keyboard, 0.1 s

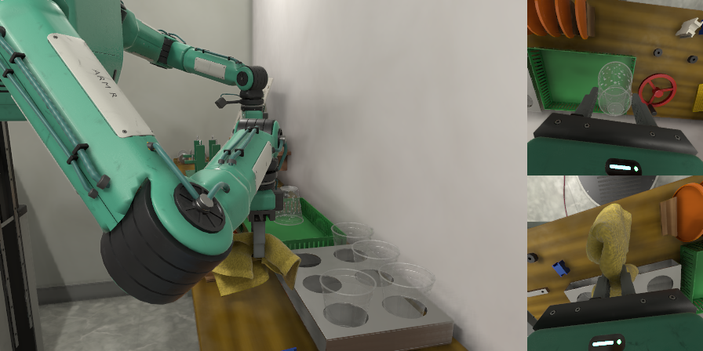R -9 320 742, 1 100 1, -15 -1 99, 17. L -33 221 1215, 0 100 0, -15 0 99, 60. Base. Camera 452, 0 23 97, 100 0 0

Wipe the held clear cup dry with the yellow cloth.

R> x8 L> x2
